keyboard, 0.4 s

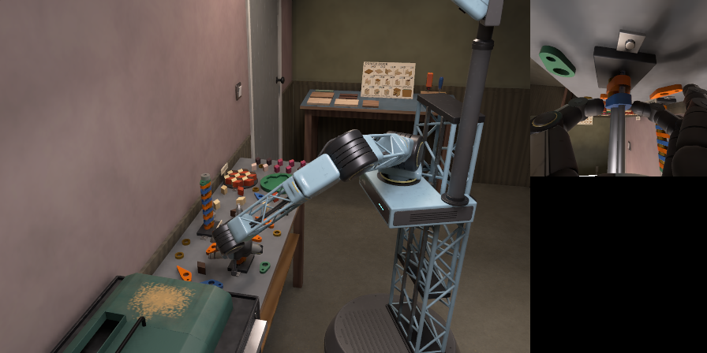R -112 962 1388, 8 67 74, -99 -1 11, 42, tips 0 -34 157, 30 110 168, 0 31 160, -30 110 168. Base. Camera 1017, -1 43 90, 100 2 0

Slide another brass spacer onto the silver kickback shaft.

> a6 r19 s22 k3 q4 j1 x1 index 0 7 -6 ring 0 8 -6
